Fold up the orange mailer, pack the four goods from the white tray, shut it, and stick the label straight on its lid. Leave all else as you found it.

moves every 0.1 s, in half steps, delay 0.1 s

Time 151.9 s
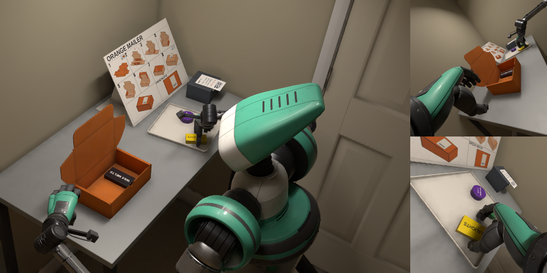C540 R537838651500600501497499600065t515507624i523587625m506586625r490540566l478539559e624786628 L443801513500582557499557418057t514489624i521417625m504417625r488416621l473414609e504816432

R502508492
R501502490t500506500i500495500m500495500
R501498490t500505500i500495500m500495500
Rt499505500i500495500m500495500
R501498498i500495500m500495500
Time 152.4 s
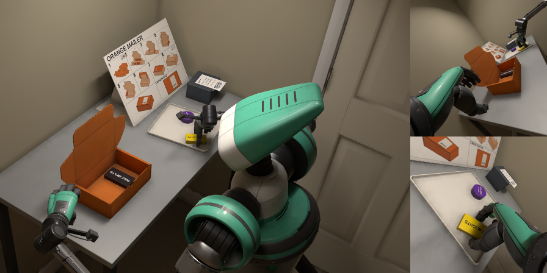C540 R537837649500600500497500600052t515513624i523579625m506582625r490540566l478539559e624786628 L443801514501582557500557418057t514489624i521417625m504417625r488416621l473414609e504816432

Rt500504500i500495500m500495500
Rt500504500i500495500m500496500
Rt500504500i500495500m500496500
Rt500504500i500495500m500496500
Rt500499500i501500500m500496500
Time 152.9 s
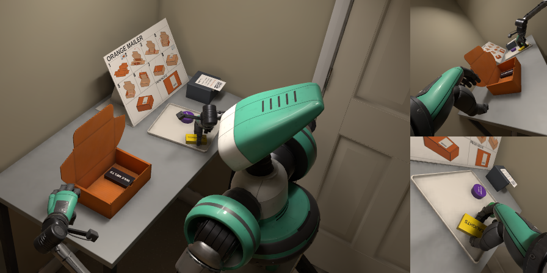C540 R538837649500600500497500600041t515518624i523573626m506575625r490540566l478539559e624786628 L443801514500582557499557418057t514489624i521417625m504417625r488416621l473414609e504816432

Ri500501500m500496500
R500498500m500496500
R500488500t501510499i499494499m500498499r500500499l501500499
R501476498t502521496i499489498m500494498r500500497l501500497
R501464498t502528493i499486497m500490497
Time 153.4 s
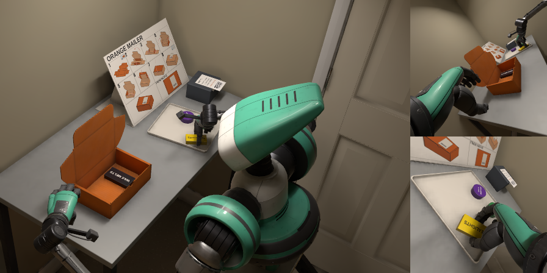C540 R537835649500600500497500600039t515518624i523571625m506572625r490540565l479539559e624785629 L443801514501582557500557418057t514489624i521417625m504417625r488416621l473414609e504816432

R502452501m499489497r500500497
R502442501i499485496m499488496r500500497l500500498
R500442500l500500498
R500464500r500500497l500501498
R500488500t502525493r499500497l501501498
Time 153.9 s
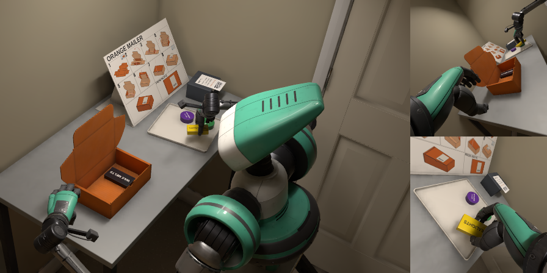C540 R537822649500600500497500600036t515520624i524571625m506572625r491540561l479539555e624781630 L443801514500582557499557418057t514489624i521417625m504417625r488416621l473414609e504816432

hold
Rr500501498l500501498
R493498494500496500500
R463492463500478500500
R428484428500458500500r499501499l500501498
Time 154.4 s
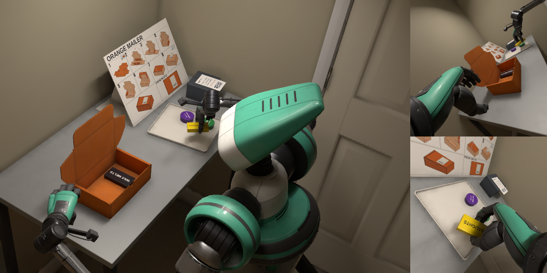C540 R536821648500600500494500600036t515520624i524571625m506572625r490541558l479541552e621785630 L443801514500582557499557418057t514489624i521417625m504417625r488416621l473414609e504816432

R412482413500450500500
R410482413502448501500
R412480413502448501500r500501499e422532495
R412480413499448502500
R412482411499450502500
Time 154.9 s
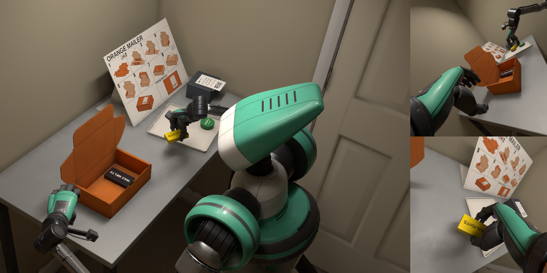C540 R512817625501600500449500586036t515520624i524571625m506572625r490542556l478542551e599797628 L442801514500582557499557418057t514489624i521417625m504417625r488416621l473414609e504815432

R414486412499454502500
R420488414499460502500
R428492414499470502500
R434494415499480502500
R437496414500486500500e420500467
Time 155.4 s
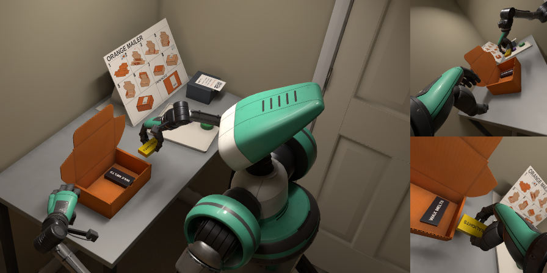C540 R490814601500600500421500562036t515520624i524571625m506572625r490542556l478542550e575801621 L443801514500582557500557418057t514489624i521417625m504417625r488416621l473414609e504816432

R439498413500490500500
R439500413499490502500
R439500413499490502500
R439498413499492502500
R439498413499492502500e435482449
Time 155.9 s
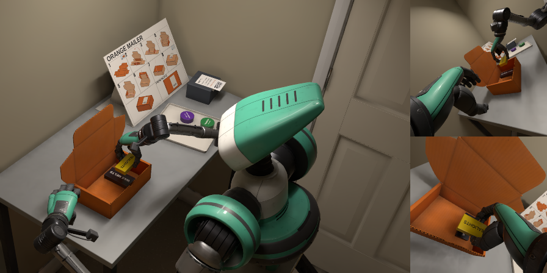C540 R473813577501600500416500554036t515520624i524571625m506572625r490542556l478542550e554800608 L443801514500582557500557418057t514489624i521417625m504417625r488416621l473414609e504816432

R446500419499490502500e442466461
R466498451e466472480
R490498485
hold
hold
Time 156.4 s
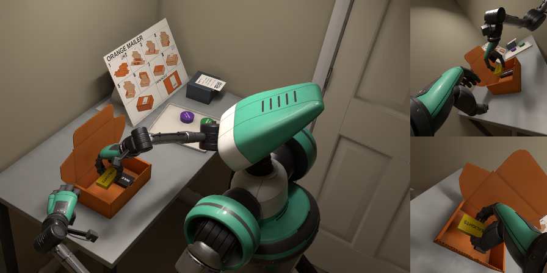C540 R463813563500600500413500549036t515520624i524571625m506572625r490542556l478542550e546795602 L442801513501582557499557418057t514489624i521417625m504417625r488416621l473414609e504816432

hold
hold
R496526499e505500505
R494554498e509508505
R494564500
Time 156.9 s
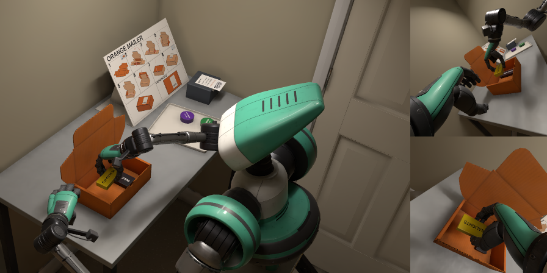C540 R463817563500600500413500549036t515520624i524571625m506572625r490542556l478542550e547796603 L443801513500582557499557418057t514489624i521417625m504417625r488416621l473414609e504816432

R494562498498500499500
R495554496
R497540497
R500532500
R500530500
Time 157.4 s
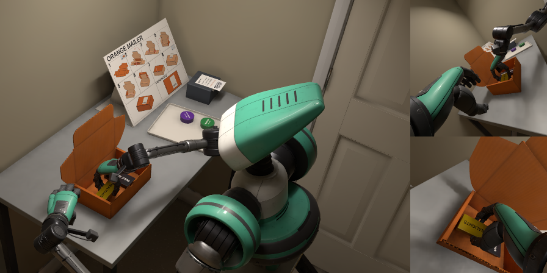C540 R461832563500600499413501549036t515520624i524571625m506572625r490542556l478542550e550801602 L443801513501582557500557418057t514489624i521417625m504417625r488416621l473414609e504816432

R500528500
R501524498
R500514500
Rt503525493i497485496m500488496r500501500
hold
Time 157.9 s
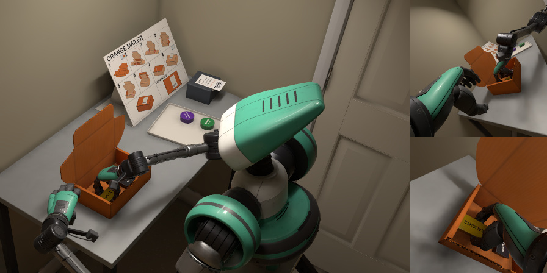C540 R461838563500600499413500549036t515520624i524570625m506572625r490542556l478542550e551803601 L443801514501582557500557418057t514489624i521417625m504417625r488416621l473414609e504816432

hold
R500504500
R500508500
hold
hold
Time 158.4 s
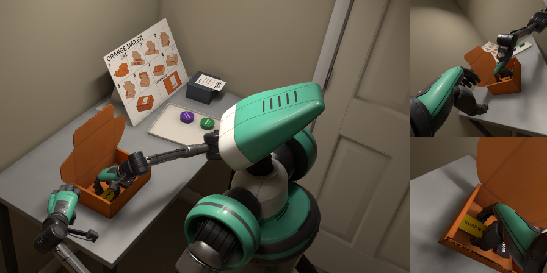C540 R461838563500600499413500549036t515520624i523570625m507571625r490543556l478542550e551803601 L443801513500582557499557418057t514489624i521417625m504417625r488416621l473414609e504816432

Rt501513498i499493499m500494499
Rt500499500i500499500m500499500
Ri500501500m500501500
Rt500499500i500502500m500502500
Rt500499500i500502500m500502500
Rt500498500i500503500m500503500
Rt500492500i500508500m500508500r500498503l500498503
Ri500509500m500510500r500497504l500499503
Rt500491500i501508500m500509500r500498507l501498506
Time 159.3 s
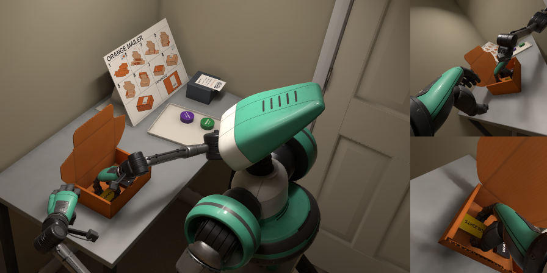C540 R461838563500600499413500549047t515515624i523577625m507578625r490542558l478541552e551803601 L443801513500582557500557418057t514489624i521417625m504417625r488416621l473414609e504816432

Ri501505500m499506500l500499503
Ri501501500m499504500r500500504
Rt501498501i500499500r500500502l500500502
R502482501t501505500i500498500m500499500r500500502l501500503
R502446501t501512500i499496500m500495500r500500499l501500502e488476507
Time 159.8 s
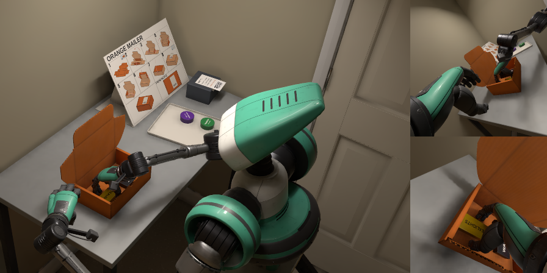C540 R461838563500600499413501549060t515509624i524583625m506585625r490540564l478539557e551803601 L443801514501582557499557418057t514489624i521417625m504417625r488416621l473414609e504816432

R502416501t501519498i499493500m500491500r500500497l501500498e479464509
R502406501t501519497i499491499m500490499e478462506
R516418519t499492500i500502500m501501500r500500502l500500502
R540436550500496500500r500500502l500500502
R561462579500494500500t499485502m500505501r500500502
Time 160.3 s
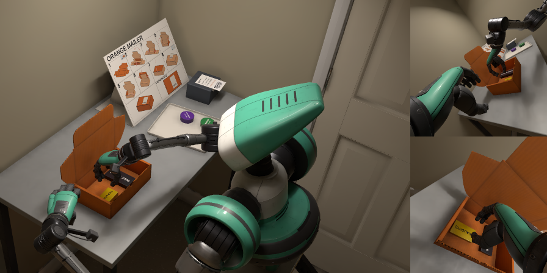C540 R464817566500600499413500549040t516522623i523577625m506578624r490540564l479539558e550795607 L442801513501582557500557418057t514489624i521417625m504417625r488416621l473414609e504816432

R571482594501494498500r500500502l500500501
R576494600501494498500e596498572
R578496602501492498500
R577496604501492498500
R573498605500492500500
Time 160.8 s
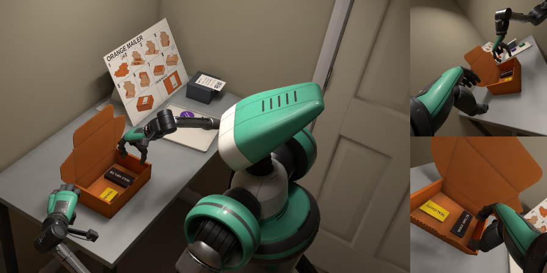C540 R484813592500600500410500543054t515512625i523581625m506581625r490540566l479539559e577795625 L443801514501582557500557418057t514489624i521417625m504417625r488416621l473414609e504816432

R568500608498490499500
R561504610499486498500
R556506613501484498500e606454521
R551508616500484500500
R547508617500484500500
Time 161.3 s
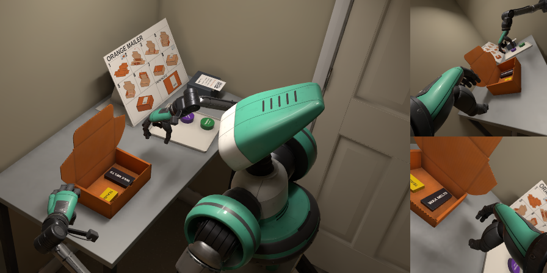C540 R501814622500600500405500531054t515512625i523581625m506581625r490540566l479539559e607785632 L443801514501582557500557418057t514489624i521417625m504417625r488416621l473414609e504816432

R546510619500484500500
R546510619500482500500
R546510619500482500500
R544510618500482500500
R544510618500482500500
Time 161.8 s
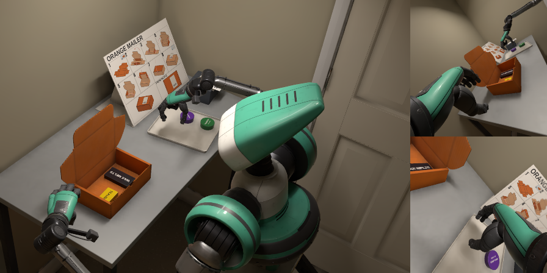C540 R514816655500600499401501515054t515512625i523581625m506581625r490540566l479539559e618778632 L443801513500582557500557418057t514489624i521417625m504417625r488416621l473414609e504816432

R544510618502482501500
R544510618502482501500
R535508591502486501500
R517504542
R504500509502498499500
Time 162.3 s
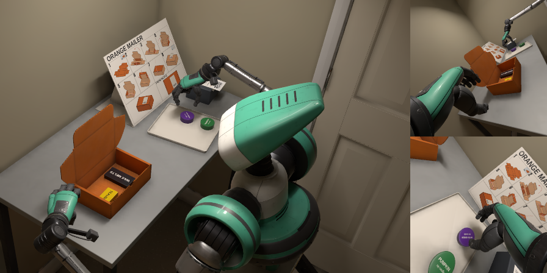C540 R525819683500600499400500501054t515512625i523581625m506581625r490540566l479539559e612781633 L443801514500582557500557418057t514489624i521417625m504417625r488416621l473414609e504816432

hold
hold
Rt500495500i500506500m500505500
Rt500489500i500511500m500511500
Rt500487500i500513500m500513500
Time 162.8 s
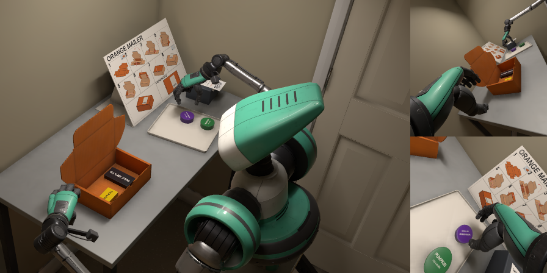C540 R525819683500600500400500500059t515510625i523584625m506584625r490540566l479539559e612781633 L443801514501582557499557418057t514489624i521417625m504417625r488416621l473414609e504816432

hold
hold
hold
R504516501
R510544503
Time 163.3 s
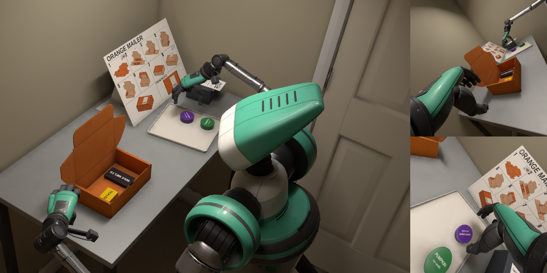C540 R525819683500600500400500500082t515498625i523595625m506595625r490540566l479539559e612781633 L443801514500582557500557418057t514489624i521417625m504417625r488416621l473414609e504816432

R513560506e512506495
R511558505
R508548502
R502540499
R500534500
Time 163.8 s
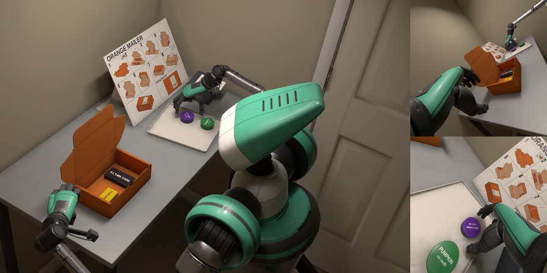C540 R528834684500600500400500500082t515498625i523595625m506595625r490540566l479539559e614784632 L443801514500582557499557418057t514489624i521417625m504417625r488416621l473414609e504816432

R500534500
R500526500
hold
Rm500501500
hold
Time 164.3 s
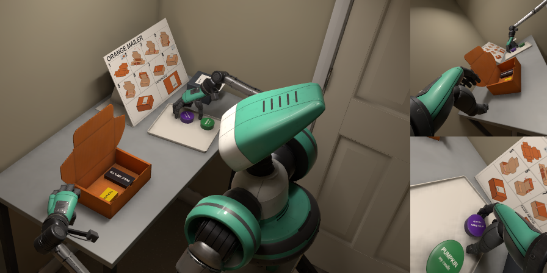C540 R527838684500600500400500501082t515498624i523595625m506594625r490540566l479539559e613786631 L443801513500582557499557418057t514489624i521417625m504417625r488416621l473414609e504816432

Rm501502501
R502510501t500505500i500495500m500494501
R502502501
R502498501i500495500m500495500
Rt500505500i500495500m500495500
Rt500505500i500495500m500495500
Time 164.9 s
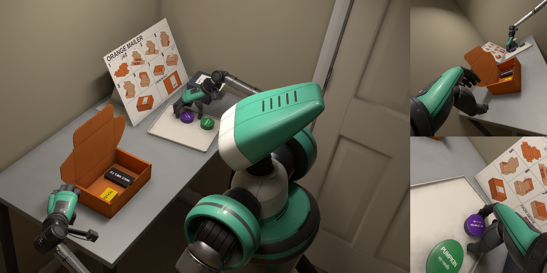C540 R528838684500600500400500500072t515502624i523589625m506590625r490540566l479539559e613785631 L443801514501582557500557418057t514489624i521417625m504417625r488416621l473414609e504816432

R501498498t500505500i500495500m500495500
Rt500505500i500495500m500495500
Rt500505500i500495500m500495500
Rt500505500i500495500m500495500
Rt500505500i500495500m500495500
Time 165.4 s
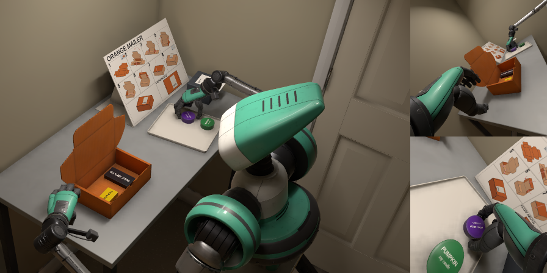C540 R528838684500600500400500500057t515510624i523581625m506582625r490540566l479539559e613785631 L443801514500582557499557418057t514489624i521417625m504417625r488416621l473414609e504816432

Rt500505500i500495500m500495500
Rt500504500i500495500m500495500
R500494500t500499500i500501500m500495500
R500484500i500501500m500495500
R500468500m500495500
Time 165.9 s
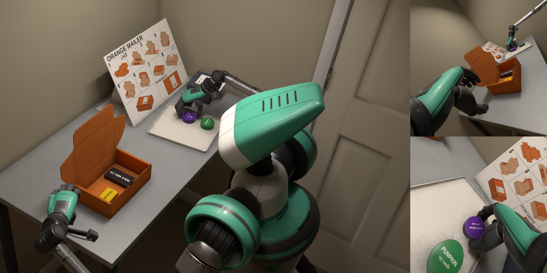C540 R527836684500600500400500500052t515511624i523580626m506574625r490540566l479539559e613785631 L443801514501582557500557418057t514489624i521417625m504417625r488416621l473414609e504816432

R502456501m500495500
R502446501m500495500
R500440500m500495500
R501452498m500495500
R502476499m500495500
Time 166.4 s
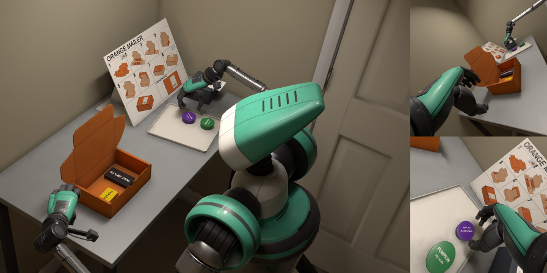C540 R527823684500600500400500500048t515511624i523580626m506567625r490540566l479539559e614781632 L443801514500582557499557418057t514489624i521417625m504417625r488416621l473414609e504816432

Rm500495500
Rm500495500
Rm500495500
Rm500495500
Rm500495500
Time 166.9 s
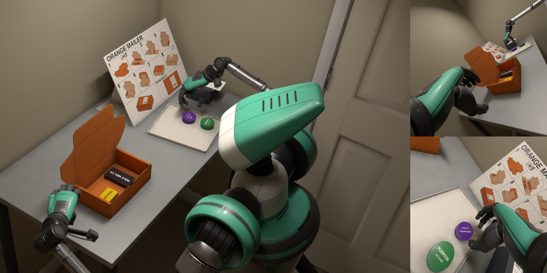C540 R528822684500600500400500500044t515511624i523580626m506559625r490540566l479539559e614781632 L443801514501582557500557418057t514489624i521417625m504417625r488416621l473414609e504816432

Rm500495500
Rm500495500
Rm500495500
Rt500511499i500496499m500497498r500500499
Rt500504500i500498500m500498500r499500500
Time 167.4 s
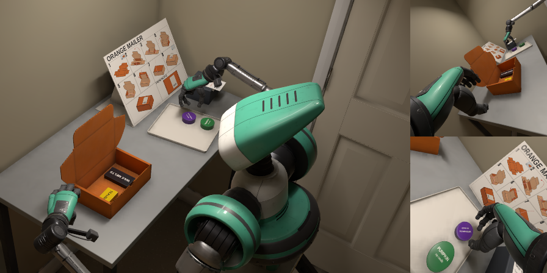C540 R528822684500600500400500500038t515512624i523579625m506551625r490540566l479539559e614781632 L443801514501582557500557418057t514489624i521417625m504417625r488416621l473414609e504816432

Rt500507500i500495500r499500500
Rt500505500i500496500r500500501
Rt500506500i500495500
Rt500506500i500495500
Rt500505500i500496500
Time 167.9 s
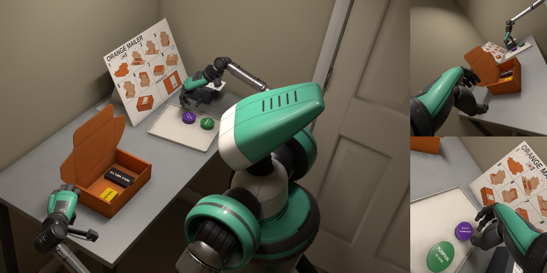C540 R528822684500600500400500500024t515522624i523572625m506551626r490540567l479539559e614781632 L443801514501582557500557418057t514489624i521417625m504417625r488416621l473414609e504816432

Rt500505500i500495500
Rt500505500i500495500r500500499
Rt500505500
Rt500505500i500495500
Rt500505500i500495500
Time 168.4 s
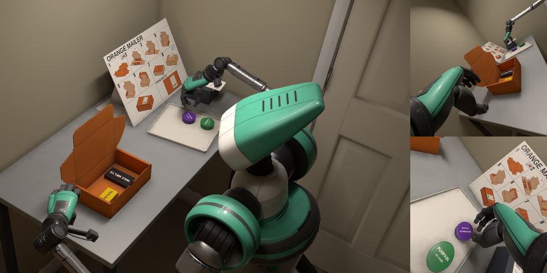C540 R528822684500600500400500500014t515530624i523565625m506551626r490540566l479539559e614781632 L443801514501582557500557418057t514489624i521417625m504417625r488416621l473414609e504816432

Rt500505500i500495500
Rt500505500i500495500
Rt500505500i500495500
Rt500505500i500495500
Rt500505500i500495500
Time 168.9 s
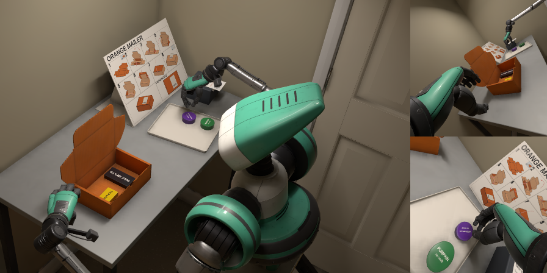C540 R528822684500600500400500500002t515537624i523557626m506551626r490540566l479539559e614781632 L443801514501582557500557418057t514489624i521417625m504417625r488416621l473414609e504816432

R500500500t500496500i500503500m500510500
R501504498t499489500i500510500m500516500
R501508498t499483500i500514500m500519500
R501508498t500482500i500517500m500519500
R501508496t500481500i500519500m500518500
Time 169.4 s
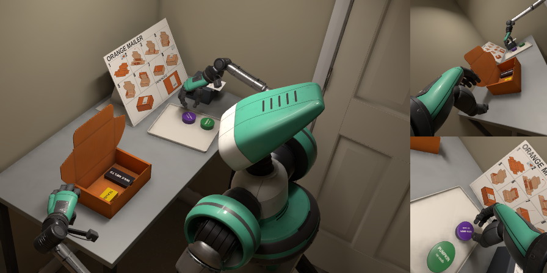C540 R528824683500600500400500500032t515523625i523569626m506571625r490540566l479539559e614781632 L443801514501582557500557418057t514489624i521417625m504417625r488416621l473414609e504816432

R501508496t500481500i500519500m500518500
R503506497t500481500i500519500m500518500
R501506496t500486500i500513500m500513500
R501508496
R501510496
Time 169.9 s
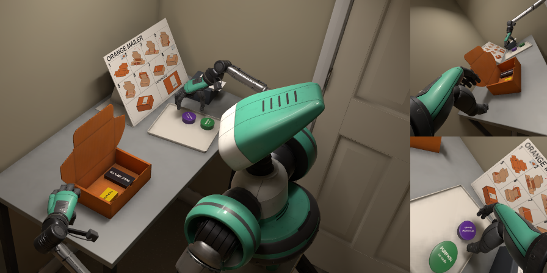C540 R528826682500600500400500500081t515499625i524594626m506595626r490540566l479539559e615781632 L443801514500582557499557418057t514489624i521417625m504417625r488416621l473414609e504816432

R502508499
R501506498
R501506496
R503508497
R503508497
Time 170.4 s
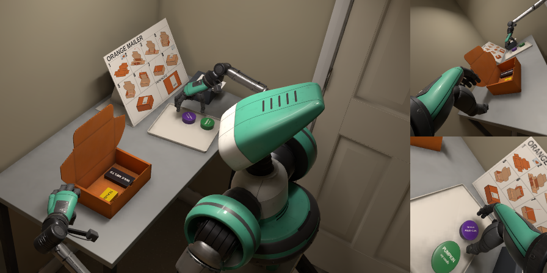C540 R529828682500600500400500500082t515498625i524595626m506595626r490540566l479539559e616782632 L443801514501582557500557418057t514489624i521417625m504417625r488416621l473414609e504816432

R501508496
R501510498
R500520500
R500528500
R500530500
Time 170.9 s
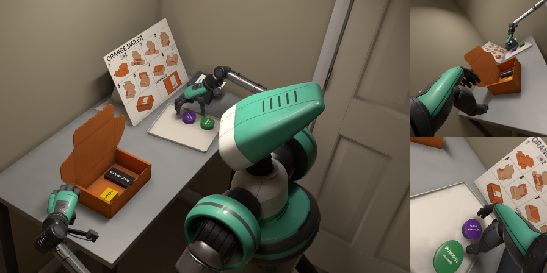C540 R529833681500600500400500500082t515498625i524595626m506595626r490540566l479539559e616783631 L443801514500582557500557418057t514489624i521417625m504417625r488416621l473414609e504816432

R500530500e500502500
R501530498
R500524500
hold
Rt500501500
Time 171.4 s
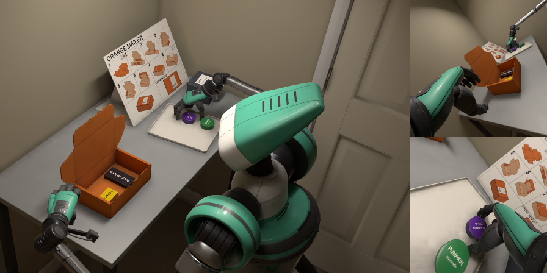C540 R529838681500600500400500500082t514498625i524595626m506595625r490540566l479539559e616784631 L443801513500582557499557418057t514489624i521417625m504417625r488416621l473414609e504816432

hold
Rt501501500
R502510499t500504500i500497500m500495500
R502504499t500505500
R502498501i500497500
Rt501506500i500497499m500495500
R500498500t500505500i500496499m500495500
